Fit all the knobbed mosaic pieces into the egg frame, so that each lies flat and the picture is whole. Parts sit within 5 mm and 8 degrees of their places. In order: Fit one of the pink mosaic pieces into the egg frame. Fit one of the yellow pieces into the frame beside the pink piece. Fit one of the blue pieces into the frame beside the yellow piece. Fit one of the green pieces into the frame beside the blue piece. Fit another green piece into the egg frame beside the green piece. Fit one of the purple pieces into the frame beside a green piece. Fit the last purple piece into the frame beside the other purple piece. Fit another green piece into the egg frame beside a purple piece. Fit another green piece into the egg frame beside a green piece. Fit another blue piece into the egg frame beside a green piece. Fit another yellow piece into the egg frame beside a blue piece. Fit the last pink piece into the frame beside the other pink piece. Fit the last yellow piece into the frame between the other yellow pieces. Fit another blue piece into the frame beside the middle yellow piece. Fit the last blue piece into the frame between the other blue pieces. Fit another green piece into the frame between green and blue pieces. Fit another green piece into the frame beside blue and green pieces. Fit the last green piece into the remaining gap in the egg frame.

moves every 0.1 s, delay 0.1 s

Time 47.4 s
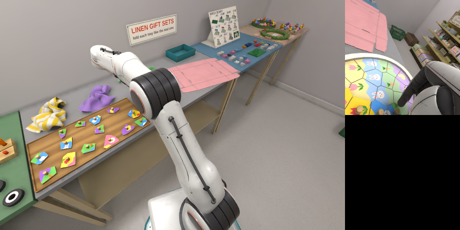C547 R462633402506600500600494498006t521547677i522586678m509562598r486559587l469557578e491555317

R478488487500491500500m499500503l501498504
R464493480500486500500m500500503r500500503
R456497475500483500500i499500500m500500503r500500503l500500502
R450499472500482500500r500499502l500501502
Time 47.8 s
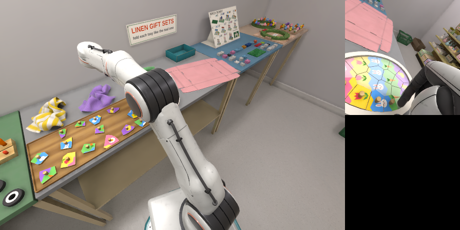C547 R450629395506600500599494515007t521546677i522586678m509562603r486559591l470554583e487553311

R448499472500481500500r500499502
R449499472500480501500m500500501
R448499471500480501500r500499501
R449498472501480501500
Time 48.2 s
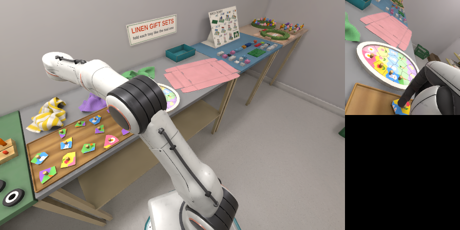C547 R427629382507600502590493543007t521546677i522586678m509562605r486558593l470555585e480554303

R448499472500480501500
R447499471500480502500
R449499472500480502500
R448498472500480502500
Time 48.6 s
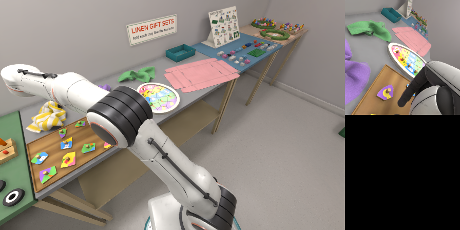C547 R404629370506600504573493568007t521546677i522586678m509562605r486557594l470555585e473557297

R447499472500480501500
R448499472500480501500
R450501473500481502500
R456504476500483502500
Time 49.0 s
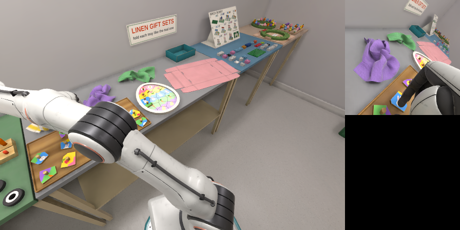C547 R381629358505600505549493587007t521546677i522586678m509562605r486557594l470555585e465563291

R465508481500486502500
R478509489500491502500
R489506495500496502500
R498503499
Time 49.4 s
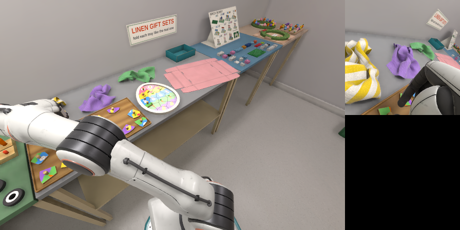C547 R368633350503600506534493594007t521546677i522586678m509562605r486557594l470555585e461567289

hold
hold
hold
R501499500
